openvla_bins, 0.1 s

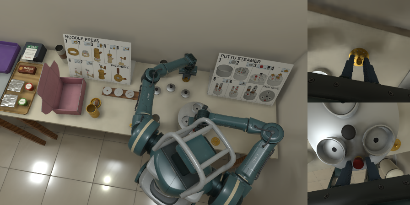R 236 148 1302, 0 38 93, 99 16 -6, 34. L 219 -170 1549, 2 38 93, 99 13 -7, 23. Base. Camera 1395, 0 -38 -93

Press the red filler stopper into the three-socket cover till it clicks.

128 128 128 128 128 128 86 128 128 128 128 128 128 0 128 128 128
